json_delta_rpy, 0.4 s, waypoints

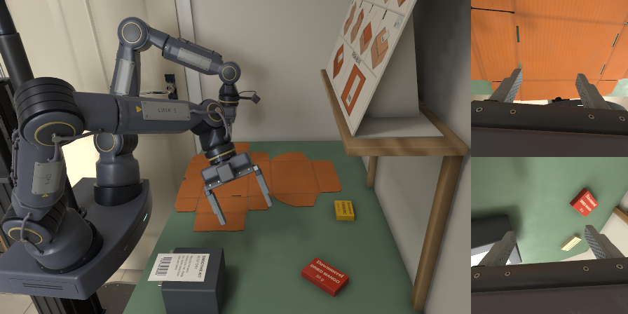R 536 -138 138, 39 -35 -85, 92 19 35, 103. L 419 278 114, -9 -17 -98, 11 -98 16, 80. Base. Camera 647 -762 603, -17 87 -46, 99 16 -7

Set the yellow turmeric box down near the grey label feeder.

{"right": {"position": {"x": 81.2, "y": 78.5, "z": -28.1}, "rotation": {"roll": -11.1, "pitch": 2.9, "yaw": 30.6}, "grip": 0.90}, "left": {"position": {"x": 0.4, "y": 0.1, "z": 0.2}, "rotation": {"roll": 0.2, "pitch": -0.1, "yaw": 0.2}}, "base": {"forward": -0.1, "left": 0.2, "turn_left": 0.0}}
